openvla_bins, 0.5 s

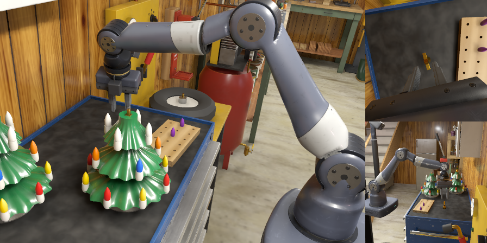R -177 -40 1001, -6 74 67, 99 14 -6, 31. Base. Camera 529, 9 -88 -46

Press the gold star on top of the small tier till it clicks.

127 147 142 128 129 126 72 128 128 128
